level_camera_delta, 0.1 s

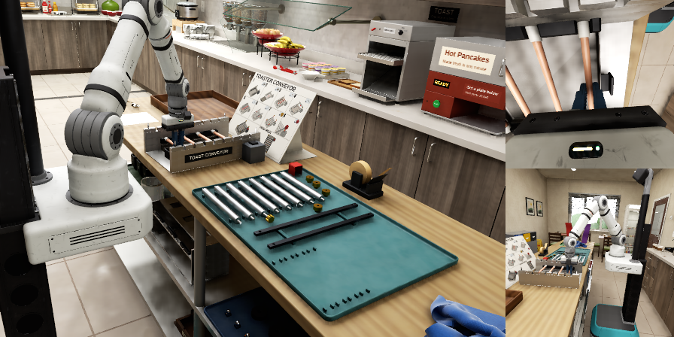R -246 581 1530, 0 100 0, -81 0 -59, 11. Base. Camera 635, 2 39 92, 100 -6 0

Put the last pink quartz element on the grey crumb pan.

R500500500500500500515 B500500500
